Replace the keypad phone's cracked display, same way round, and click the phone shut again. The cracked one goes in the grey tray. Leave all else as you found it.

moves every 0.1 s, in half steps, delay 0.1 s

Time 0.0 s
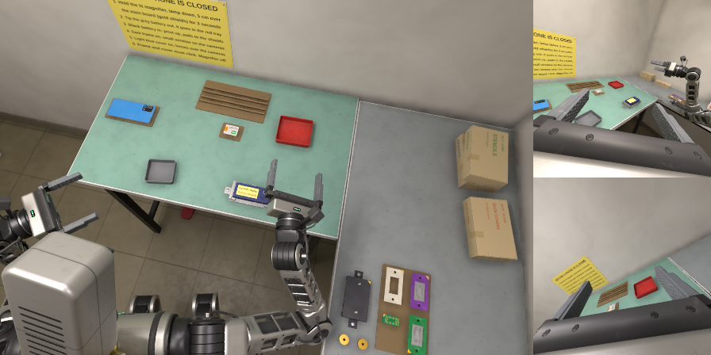C567 R521692341514507599592535484110e532749253 L395697326587507549549500413110e332763289

hold
E510510
E535534
E568564
E594589
E604598
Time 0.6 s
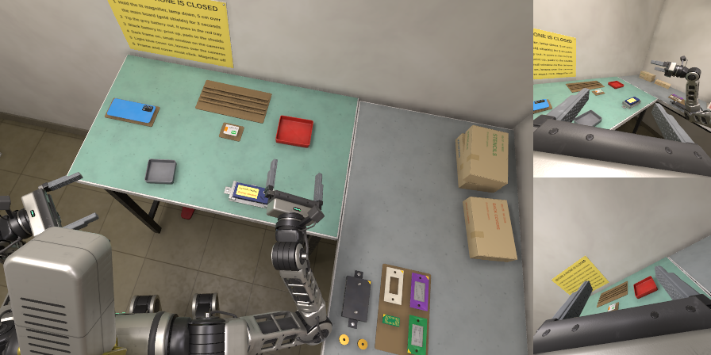C567 R521692341514507599592535484110e532749253 L395697326587507549549500413110e332763289

E592588
E562559
hold
hold
hold
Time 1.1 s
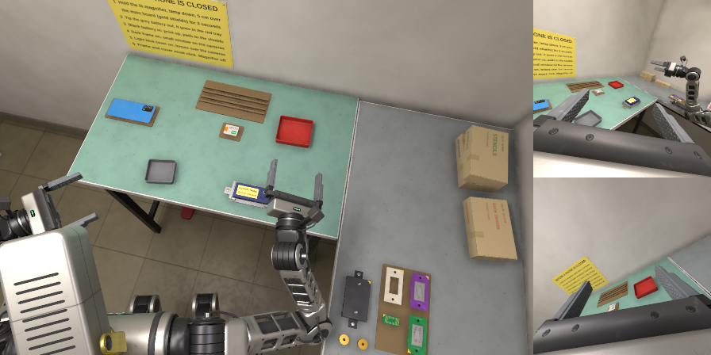C567 R521692341514507599592535484110e532749253 L395697326587507549549500413110e332763289

hold
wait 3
R500496500 L500496500
R500486500e500486500 L500486500e500486500
R500474500e498474499 L500474500e501474498
R500464500e498464499 L500464500e501464498
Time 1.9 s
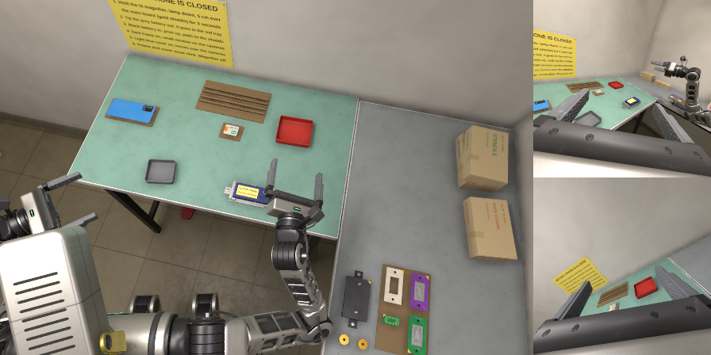C567 R521691341514507599592535484110e533748253 L395696326587507549549500413110e332762290

R500456500e502456501 L500456500e499456504
R500450500e506448502 L500450500e498450508
R500452500e504450501 L500452500e498452506
R500456500e500458500 L500458500e499458502
R500460500e499460502 L500460500e500460500
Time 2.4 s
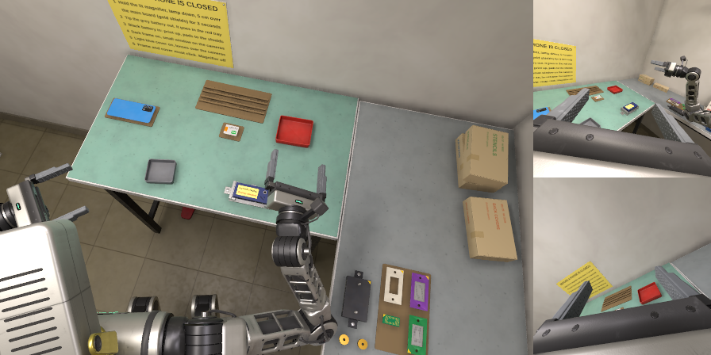C567 R521678341514507599592535484110e533736253 L395684326587507549549500413110e332750291

R500460500e500460500 L500460500e500460500
R500462500e498462499 L500462500e501462498
R500460500e500462500 L500460500e501460498
R500458500e500460500 L500458500e500460500
R500458500e500458500 L500458500e500458500
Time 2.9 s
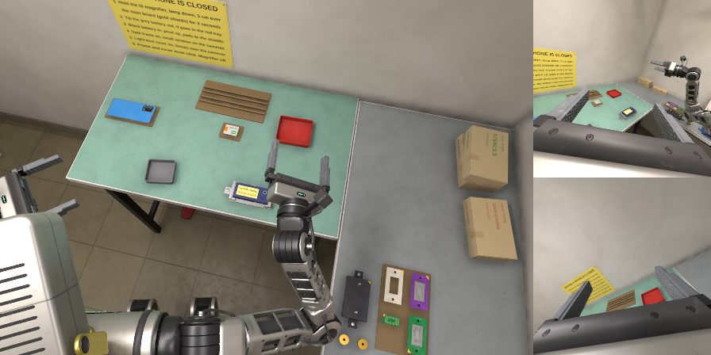C567 R521667341514507599592535484110e533725253 L395672326587507549549500413110e332739291

R500460500e500460500 L500460500e501460498
R500458500e500458500 L500460500e500460500
R500462500e500462500 L500462500e501462498
R500462500e498462499 L500462500e501462498
R500460500e500460500 L500460500e500460500
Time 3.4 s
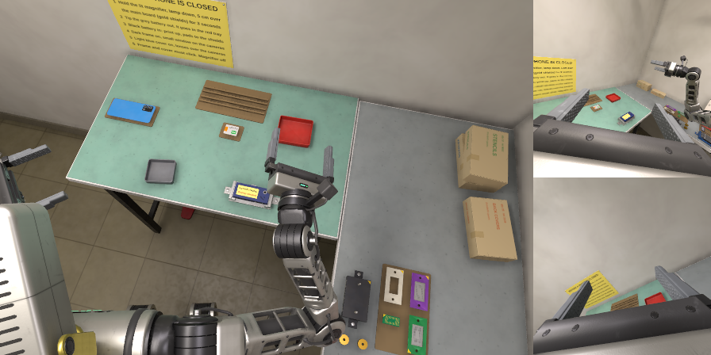C567 R521656341514507599592535484110e533713253 L395661326587507549549500413110e332727291

R500462500e500462500 L500460500e500460500
R500466500e496468499 L500466500e501466496
R500476500e493476496 L500476500e503474488
R500486500e495486497 L500486500e503486490
R500496500
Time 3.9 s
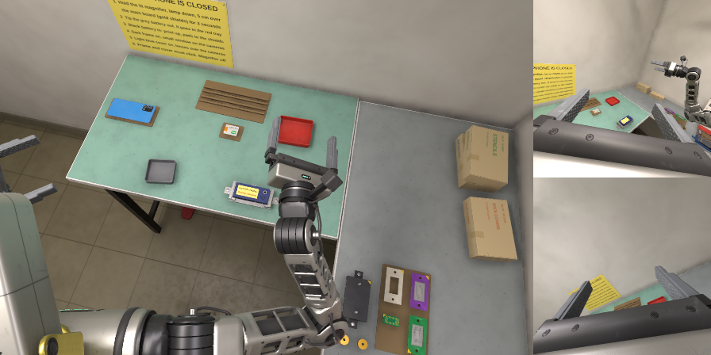C567 R521646341514507599592535484110e533704253 L395652326587507549549500413110e332718290

hold
hold
hold
hold
L500500500 B501500497
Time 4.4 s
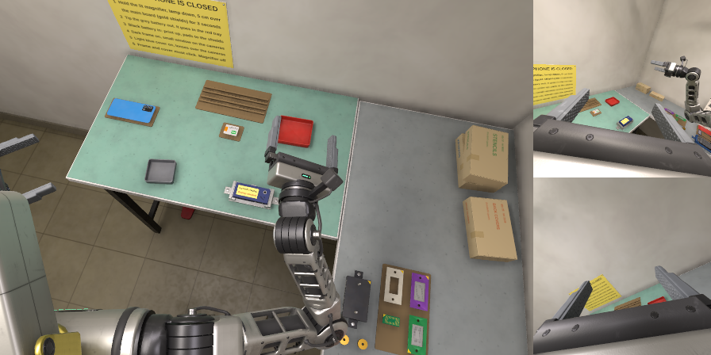C567 R521646341514507599592535484110e532703253 L395651326587507549549500413110e332717289

B504500488
B509500475
R502500500 B515500462
B519499451
R502502500 L502500502 B522499442
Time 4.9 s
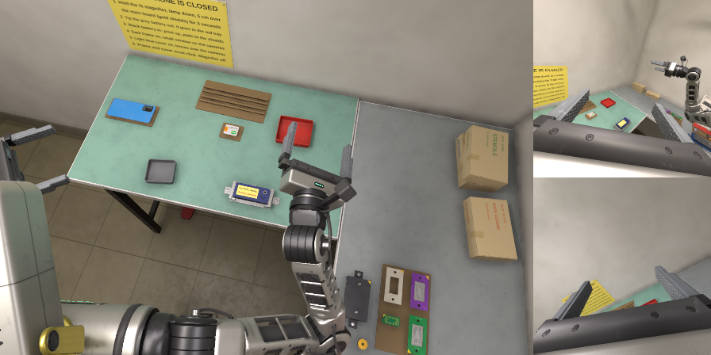C567 R531646335523507597591535476110e533703248 L403651332591507541541500409110e336717298

B524498435
B526498429
R502500500 L502500500 B528498426
B528498425
R500500500 B527498427
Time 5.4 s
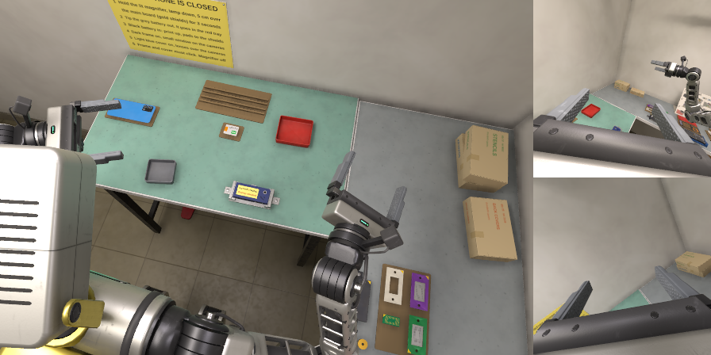C567 R556646315547507588581535453110e535704231 L432651346599507516516500401110e358717329

B526498431
B523499438
B520499446
R498498501 B516499456
B512500468
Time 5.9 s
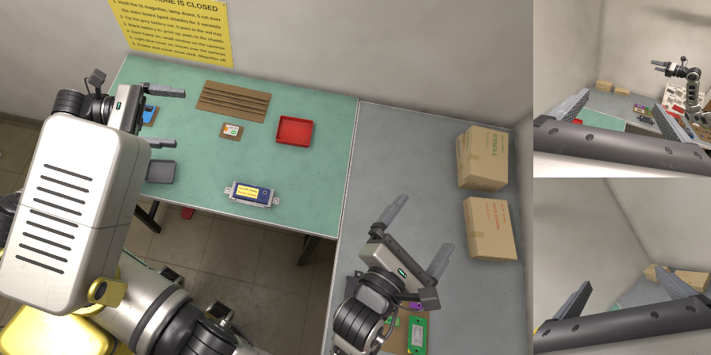C567 R573646291567507574568535435110e533704214 L460651351599507492491500400110e385717353

B507500481
R498498501 L496500500 B503500492
R498498501
hold
hold
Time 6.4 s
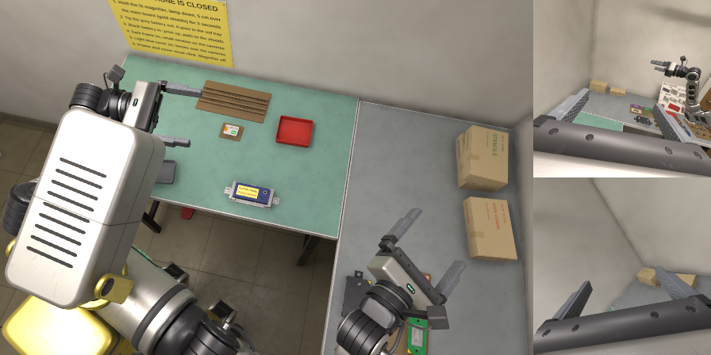C567 R576646286571507570564535432110e532703210 L466651351599507487487500401110e394717359

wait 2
L502502499
L508506499501502502500
L519512499500502504500e493496505
L530522499501504508500e486494508
L540536497502504510500e483494507
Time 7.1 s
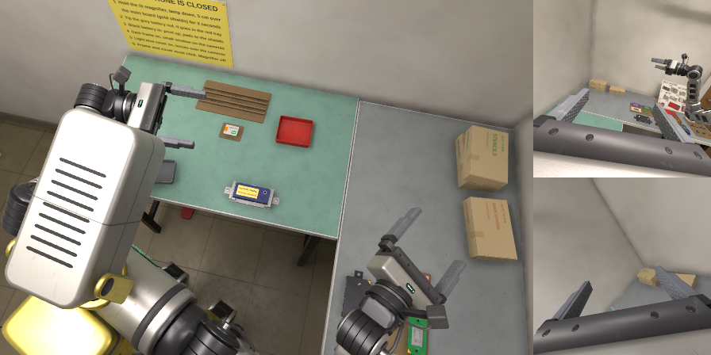C567 R576646286571507570564535432110e532703210 L469653350598509485485500401110e393717359

L548550496501506513500e481496508
L554568495501506517500e478494509
L557582496501506519500e474490511
L556598494502506521500e471490510
L550616495505504524500e471490508
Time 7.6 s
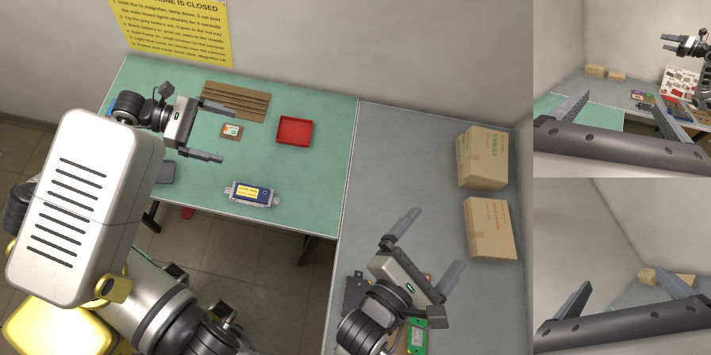C567 R576646286571507570564535432110e532703210 L483671349595524480480499402110e388715361

L540630497505502524500e468490507
L530638499505502524500e467488509
L517642499506502526500e469488508
L503640501506502526500e472488505
L492632501505502522500e472490505
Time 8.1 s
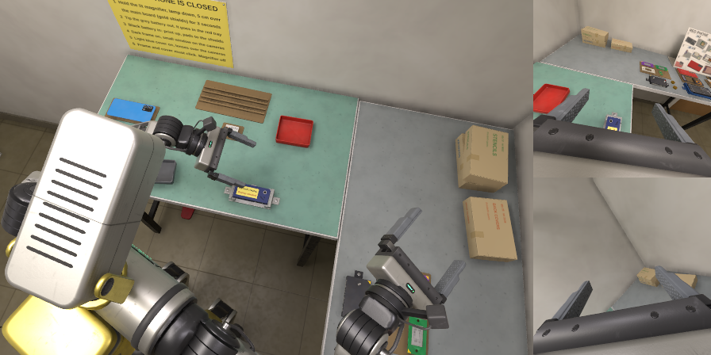C567 R576646286571507570564535432110e532703210 L492708348586546480478499403110e380712363

L483616501506502519500e476490504
L478596500505502517500e480492504
L481574501505502513500e486494502
L486550502503500507500e490496502
L491526499502500504500
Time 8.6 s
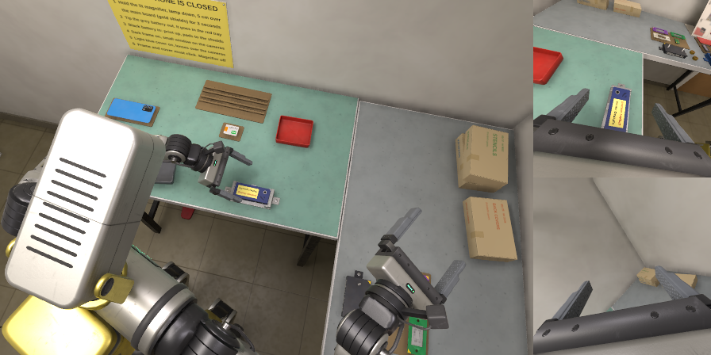C567 R576646286571507570564535432110e532703210 L488735349578560481476500403110e373710364

L498508501501500502500
hold
L500498500
hold
L504504498500500500460
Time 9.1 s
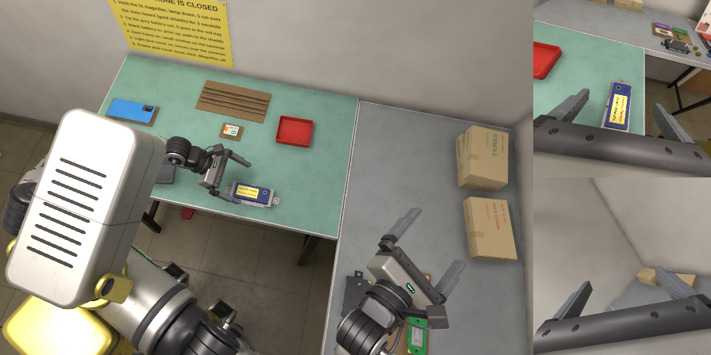C567 R576646286571507570564535432110e532703210 L487737349577561481476500403110e373710364

L511514495500500500460
L521530494500500500469
L532550489
L534558488
L521548494
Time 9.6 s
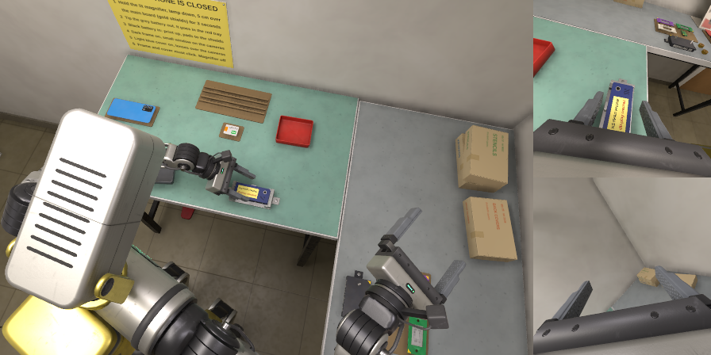C567 R576646286571507570564535432110e532703210 L492745347577561481476500403064e377713362

L507530497500498500500
L500514500
hold
hold
hold
L500500500500500500493
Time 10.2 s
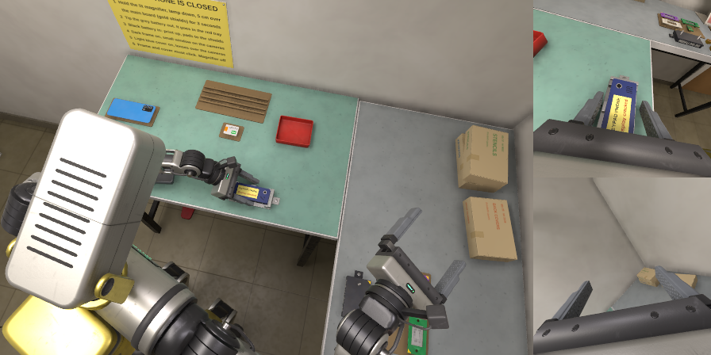C567 R576646286571507570564535432110e532703210 L494751346577561482477500403064e380717360

L500500500500500500460
L502500499500500500460
L502500499500500500490
L500500500500500500490
L500500500500500500490
L502494499499500498500
L502486499
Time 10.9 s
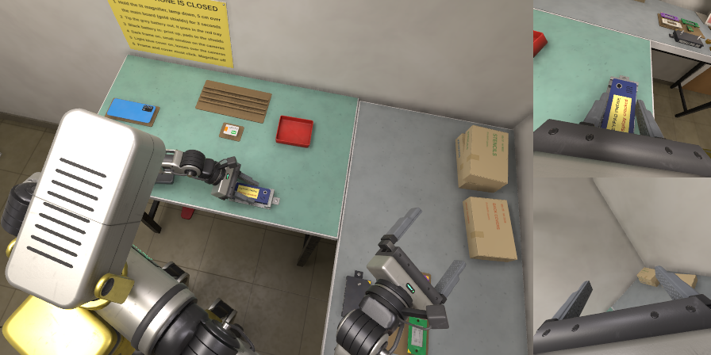C567 R576646286571507570564535432110e532703210 L494751346577561482477500403047e380717360

L504478498498502494500
L506470500499502492500
L508458499498500490500
L510450498499500487500
L497490497499500498500
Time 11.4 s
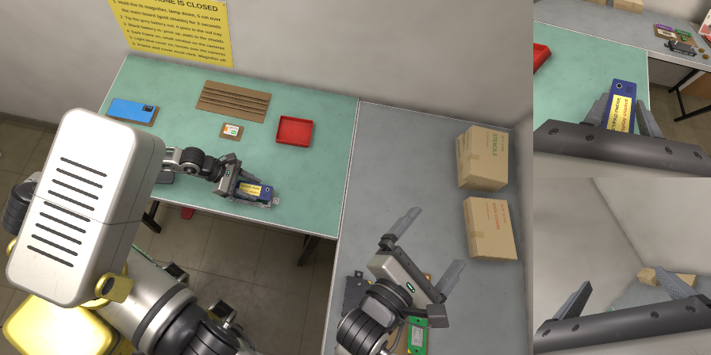C567 R576646286571507570564535432110e532703210 L496744346580556481477500403047e380716360

L496504502
hold
L497502499
L501502502
L505502513
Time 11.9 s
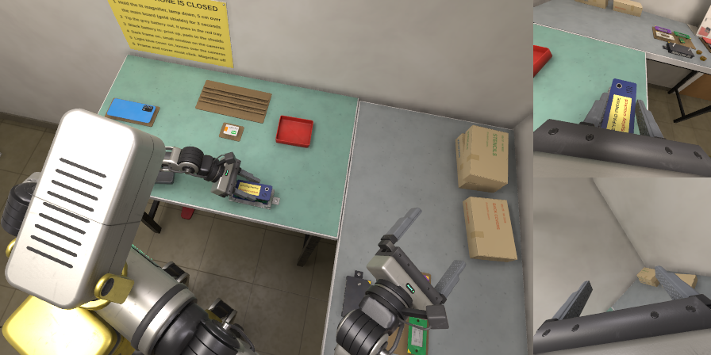C567 R576646286571507570564535432110e532703210 L496744346581556481477500403047e379716360

L510500530
L522500558
L531498580
L535498591499500498500
L536500593
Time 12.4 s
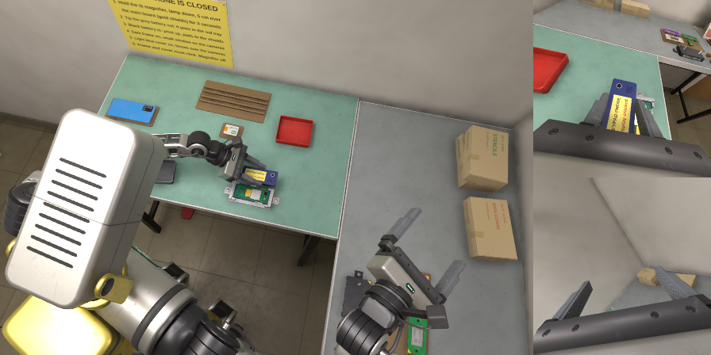C567 R576646286571507570564535432110e532703210 L501744361580556480476500403047e384712364

L531516582
L524532564
L513544536
L503544514
L499534503
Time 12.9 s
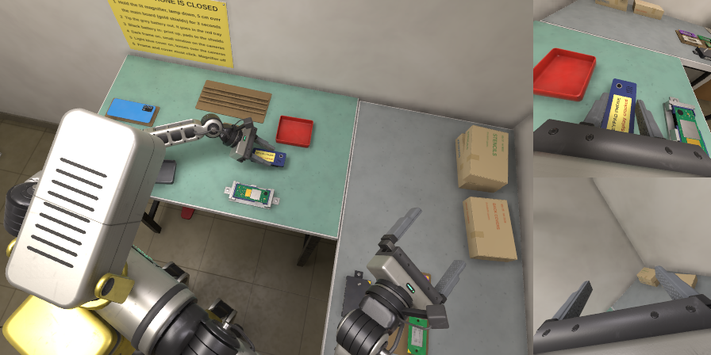C567 R576646286571507570564535432110e532703210 L507751377581556480476500403047e396711364

L499518498500500500511
hold
L500502500
hold
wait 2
L500482500
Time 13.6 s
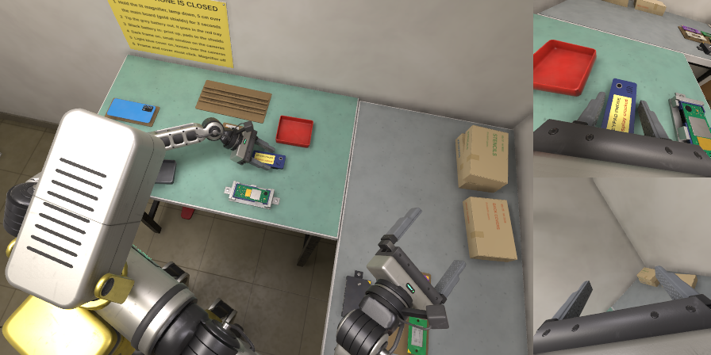C567 R576646286571507570564535432110e532703210 L507755377581555480476500403058e397713362

L498462496
L494444479501500502500
L489438457
L483458427502500504500
L476488404
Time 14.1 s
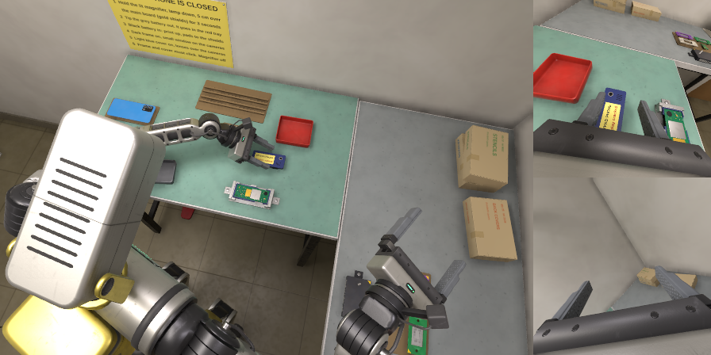C567 R576646286571507570564535432110e532703210 L506744373580556481477500403058e392709366

L474500394500500504500
L474502400500500504500
L483508427
L491516456
L496512480
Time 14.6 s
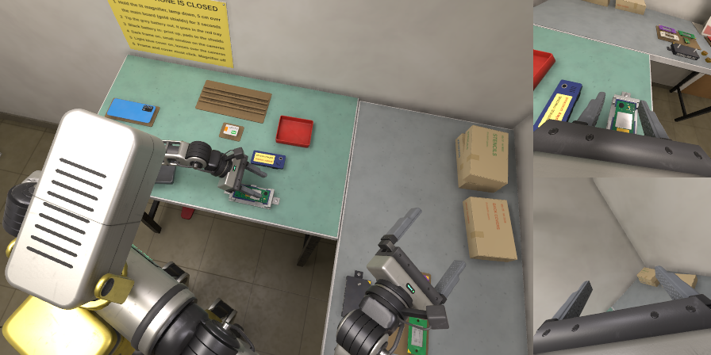C567 R576646286571507570564535432110e532703210 L500743348579559481477500403058e385713363

hold
L500500500501500502500
hold
hold
hold
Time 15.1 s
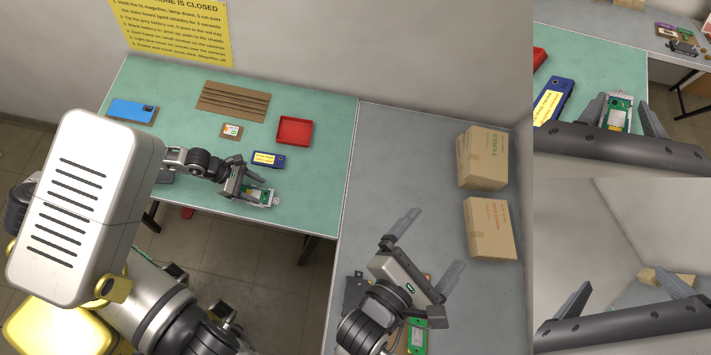C567 R576646286571507570564535432110e532703210 L499744345578560481477500403058e385714362

L501510502
L501522502500502500500
L500530500
L501532497
L499526498
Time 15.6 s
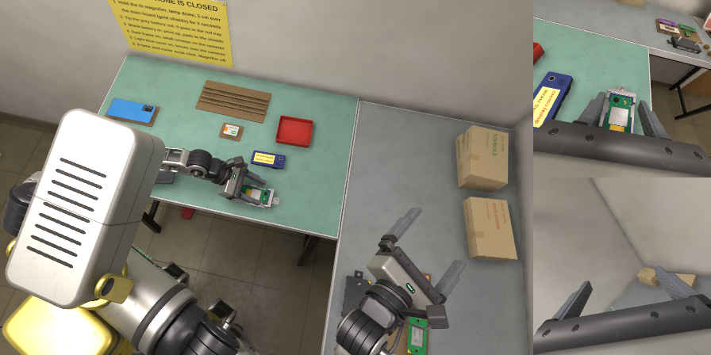C567 R576646286571507570564535432110e532703210 L500749345578560481476500403058e385715362

L500512500
hold
L500502500
L500500500500500500480
L500500500
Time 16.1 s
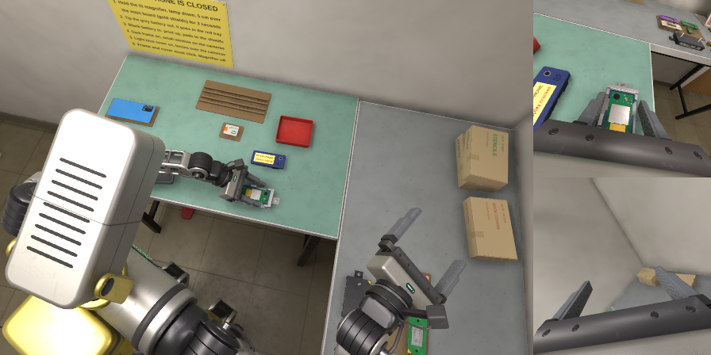C567 R576646286571507570564535432110e532703210 L500752345578560481476500403055e385716361

hold
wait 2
L500494500
L500486500
L500474500
L500468500
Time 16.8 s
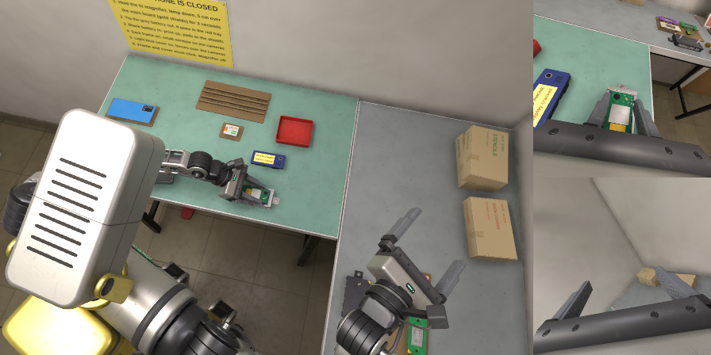C567 R576646286571507570564535432110e532703210 L500750345578560481476500403041e385716361

L500478500
L500492500
L500498500
hold
L498498501
L492490506
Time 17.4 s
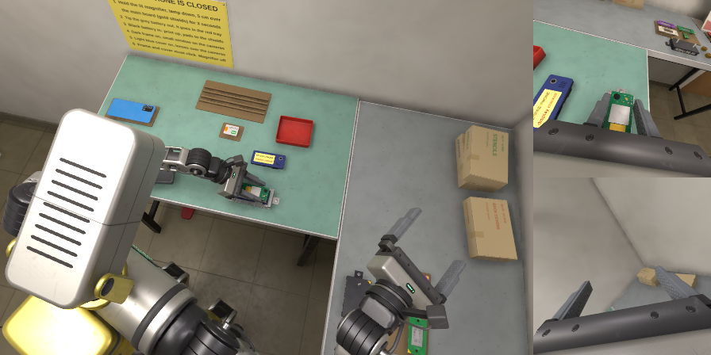C567 R576646286571507570564535432110e532703210 L500746345578560481476500403041e385714362

L477484514
L453488528
L429494542
L416498549
L414500553
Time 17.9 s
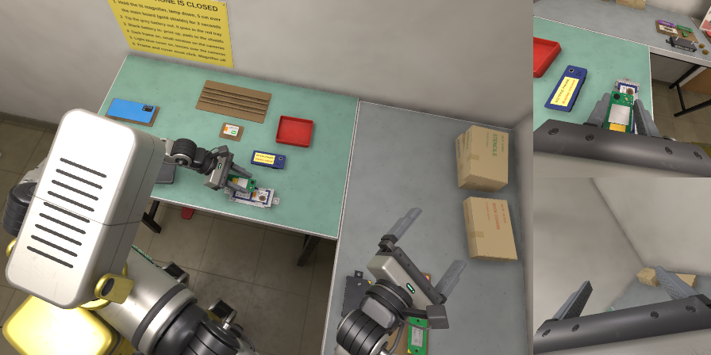C567 R576646286571507570564535432110e532703210 L487743352578560481476500403041e375710364

L414504553
L416510549498498501500
L436528539
L458548528
L477554514
